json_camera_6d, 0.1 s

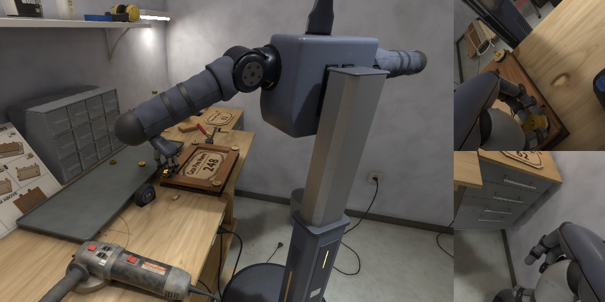R 456 -204 1397, -4 89 45, -60 -38 71, 18, tips 15 24 125, 15 69 126, 6 44 74, -9 40 66, -21 39 60. L -237 77 987, -3 89 45, -92 -20 34, 16, tips 21 -31 124, 25 -62 125, 5 -62 125, -10 -42 56, -22 -42 51. Base. Camera 586, 4 -89 -45
{"right": {"position": [0.456, -0.204, 1.397], "rotation": [-0.800, 0.238, -0.551, -0.599, -0.378, 0.706], "gripper": 0.018, "thumb": [0.015, 0.024, 0.125], "index": [0.015, 0.069, 0.126], "middle": [0.006, 0.044, 0.074], "ring": [-0.009, 0.040, 0.066], "little": [-0.021, 0.039, 0.060]}, "left": {"position": [-0.237, 0.077, 0.987], "rotation": [-0.397, 0.399, -0.827, -0.917, -0.205, 0.342], "gripper": 0.016, "thumb": [0.021, -0.031, 0.124], "index": [0.025, -0.062, 0.125], "middle": [0.005, -0.062, 0.125], "ring": [-0.010, -0.042, 0.056], "little": [-0.022, -0.042, 0.051]}, "base": [0.000, 0.000, 0.000]}

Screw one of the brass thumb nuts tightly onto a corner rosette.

{"right": {"position": [0.456, -0.204, 1.396], "rotation": [-0.800, 0.238, -0.551, -0.599, -0.378, 0.706], "gripper": 0.018, "thumb": [0.015, 0.025, 0.125], "index": [0.015, 0.069, 0.126], "middle": [0.006, 0.044, 0.075], "ring": [-0.010, 0.040, 0.066], "little": [-0.021, 0.039, 0.059]}, "left": {"position": [-0.238, 0.077, 0.988], "rotation": [-0.397, 0.398, -0.827, -0.917, -0.207, 0.340], "gripper": 0.001, "thumb": [0.018, -0.053, 0.116], "index": [0.022, -0.049, 0.120], "middle": [0.006, -0.050, 0.120], "ring": [-0.010, -0.042, 0.056], "little": [-0.021, -0.041, 0.051]}, "base": [0.000, 0.000, 0.000]}
